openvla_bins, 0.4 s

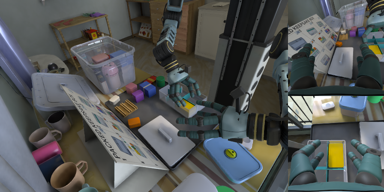R 184 10 630, 47 88 6, -79 46 -40, 72, tips 19 -44 131, 19 44 131, -19 41 131, -19 -41 131. L 139 60 433, -76 -6 65, 63 -32 71, 112, tips 19 66 131, 19 -66 131, -19 -66 131, -19 66 131. Base. Camera 513, -12 -77 -63

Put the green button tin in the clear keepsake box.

127 123 124 128 128 128 153 128 132 128 128 124 128 128 124 128 128 131 128 128 128 128 128 128 128 255 128 128 128 128 128 128 128 128 128 128 128 128 128 128 128
